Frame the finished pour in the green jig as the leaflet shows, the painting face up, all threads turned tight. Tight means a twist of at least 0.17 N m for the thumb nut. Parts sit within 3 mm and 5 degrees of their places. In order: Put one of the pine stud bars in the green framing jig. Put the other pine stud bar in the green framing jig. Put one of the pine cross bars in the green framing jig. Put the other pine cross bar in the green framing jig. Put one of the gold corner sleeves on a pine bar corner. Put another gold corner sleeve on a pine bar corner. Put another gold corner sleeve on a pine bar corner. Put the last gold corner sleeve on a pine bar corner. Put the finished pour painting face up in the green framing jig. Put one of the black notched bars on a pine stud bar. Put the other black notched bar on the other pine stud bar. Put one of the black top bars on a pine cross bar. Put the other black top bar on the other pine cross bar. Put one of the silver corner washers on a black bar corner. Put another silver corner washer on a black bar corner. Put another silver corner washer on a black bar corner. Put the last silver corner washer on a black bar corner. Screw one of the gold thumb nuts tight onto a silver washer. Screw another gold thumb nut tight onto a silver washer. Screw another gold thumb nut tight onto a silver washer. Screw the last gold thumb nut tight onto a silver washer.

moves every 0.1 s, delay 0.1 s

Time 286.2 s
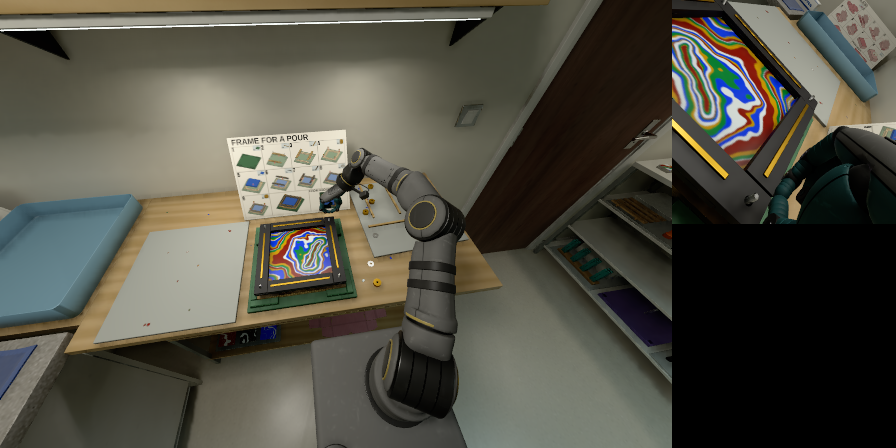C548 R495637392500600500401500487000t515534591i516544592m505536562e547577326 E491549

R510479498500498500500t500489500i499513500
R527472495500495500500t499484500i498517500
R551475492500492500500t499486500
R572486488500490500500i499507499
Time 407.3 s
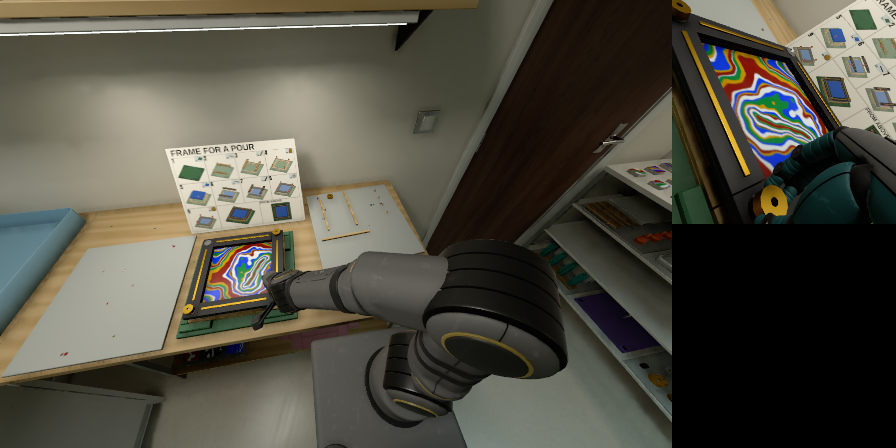C548 R459641319497600499454499589016t512524604i521553605m505552605e528543273 E491549

R501499500501573501500e451509501
R501500500500575500500
R501499499500575500500
R500500499500575499500
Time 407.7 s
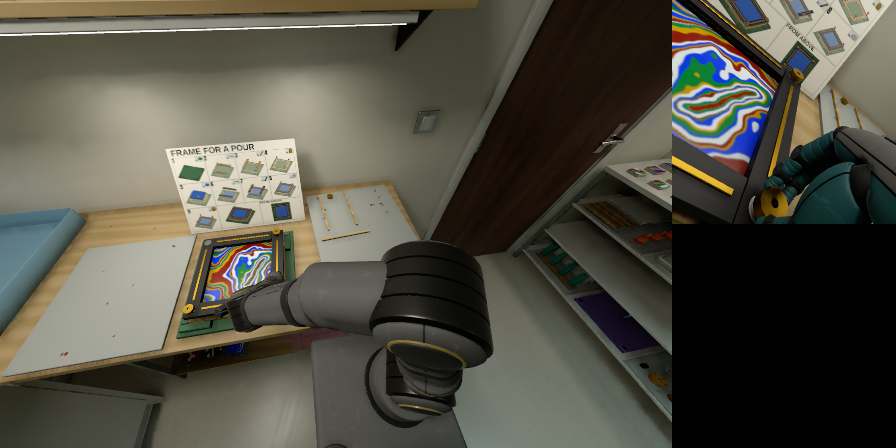C548 R459641319496600502531499595016t511523604i521552605m505552605e512546274 E491549

R500500499500564499500t505520493
R500500499500543499500
hold
hold
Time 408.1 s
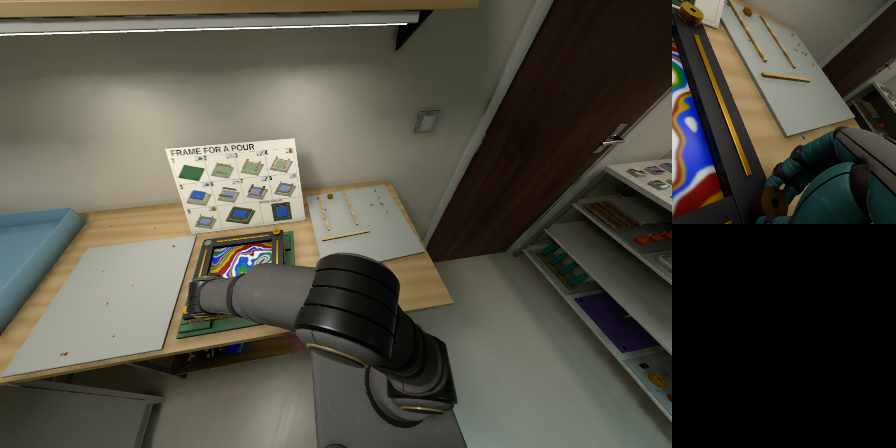C548 R459641318499600504581499559015t512524604i521552605m505552605e502551276 E491549

hold
hold
R501500501499500501500t503515496i498490497m500494498
R502501502t501506499i499496499m500498499
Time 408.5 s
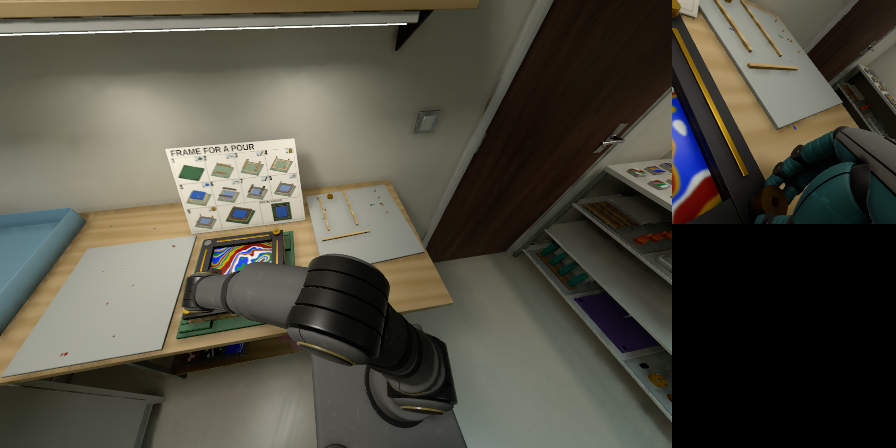C548 R459641318499600504584498554015t512524604i521553606m505552605e500552276 E491549

R503500503499500500500t500499500i500501500m500501500
R503500503499500499500t500499500
R504500504499500497500t500499500i500502500m500502500
R505500506499500496500t500499500i500503500m500503500
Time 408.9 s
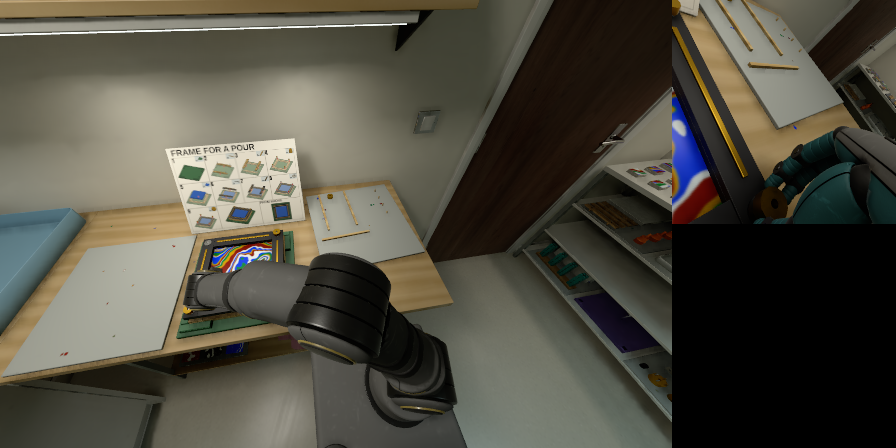C548 R460641319500600503584499554020t512520605i521554606m505553605e500552276 E491549

R504500510499497497500t501497500i500507500m500507500
R503500514500495498500t501496499i500507500m500507500
R503500517500493499500t502498499m500506500
R504500518500492500500
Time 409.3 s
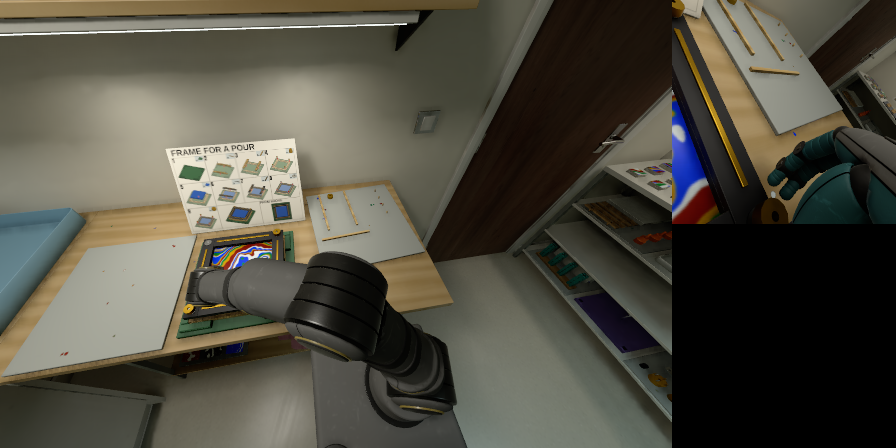C548 R460641322503600502582497557036t510511604i521561606m505560605e500552277 E491549

R508500516500492500500t503504500i499501500
R512499513500491500500t503506500
R516499508500491500500t502508500
R517499501500491500500t499509500
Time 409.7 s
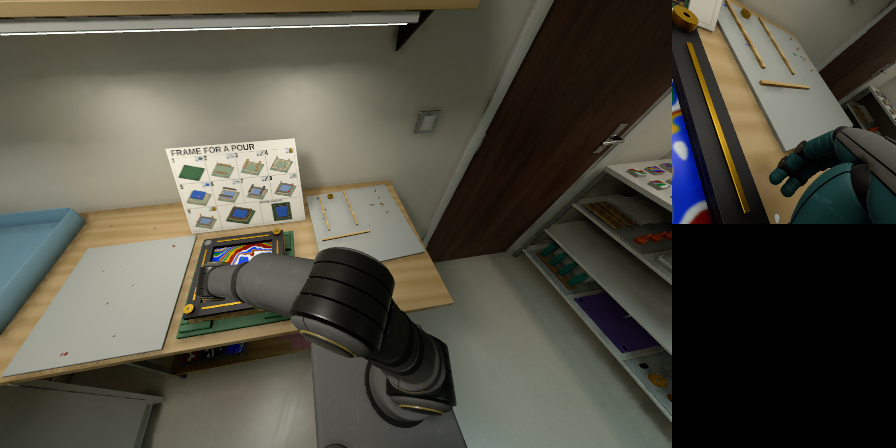C548 R462641326502600502577497564038t516510604i520562606m505562605e502551278 E491549

R515500494500492500500t497509499
R511500487500491500500t493506499
R504501484500491500500t492502500
R496501484500491500500t491497501
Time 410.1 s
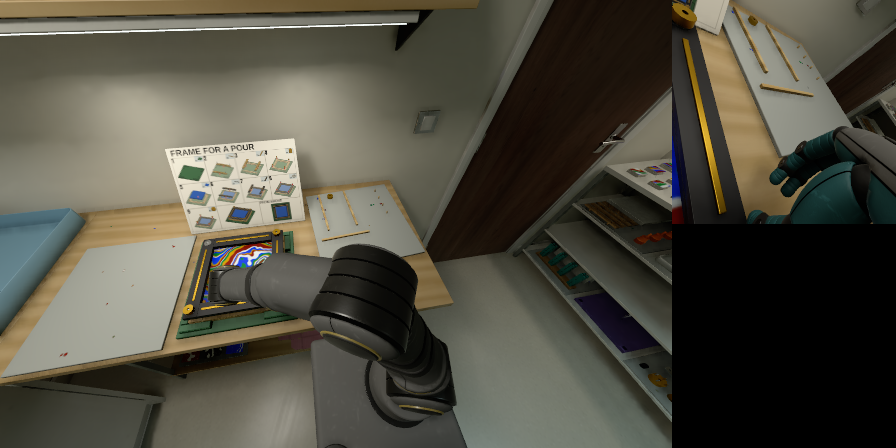C548 R466641324502600502571497570025t517524603i520562606m505562605e506549276 E491549

R490501488500491500500t493493501
R486500492500491500500t496490501
R484500498500491500500t499488501
R484500502500491500500t502489502
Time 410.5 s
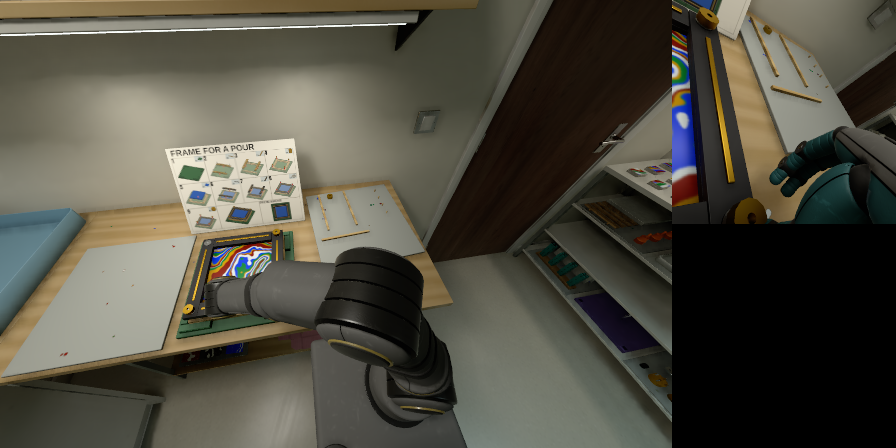C548 R464641321502600503564497577027t507522603i520562606m505562605e507548275 E491549

R486500508500491500500t505491502
R489500512500491500500t508494501
R494499515500491500500t509498501
R498499517500491500500t508502500
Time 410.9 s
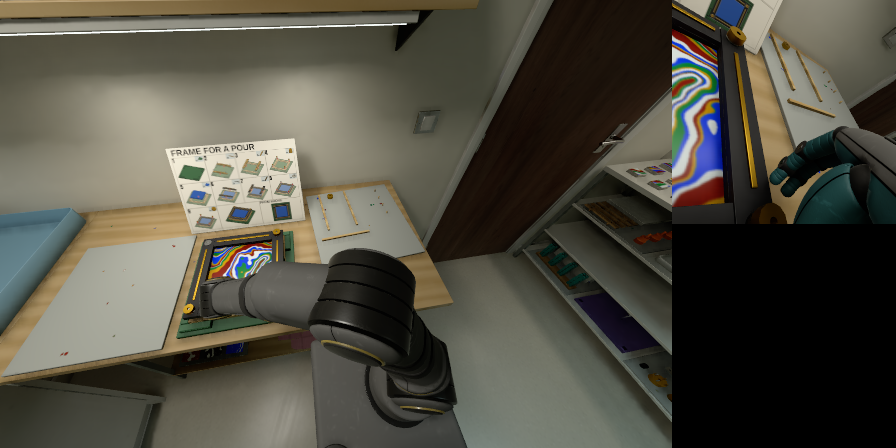C548 R459641323502600503555497583040t511508605i520562606m505562605e506549276 E491549

R504499516500492500500t505505500
R509499514500492500500t503507500
R514499508500492501500t500507500
R516500502500491500500t498507499
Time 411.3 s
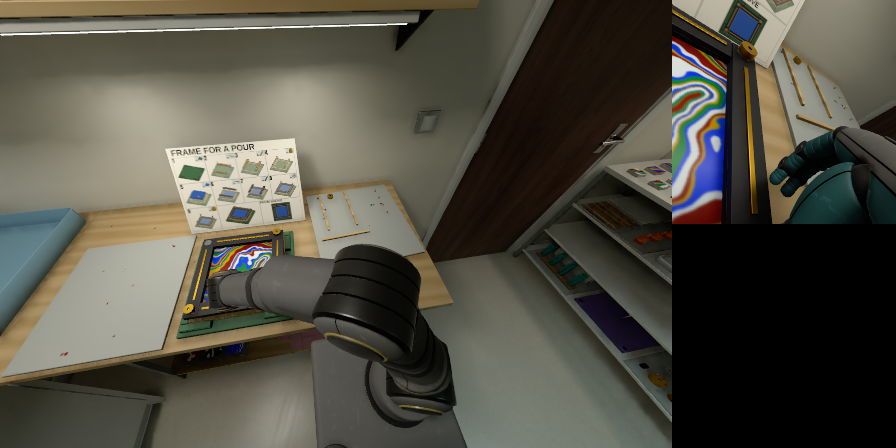C548 R460641327502600503548497587038t518511605i520562606m505562605e507548276 E491549

R516500495500491500500t495507499
R513500489500491500500
R506500485500491500500t491500500
R498501484500491500500t491496501
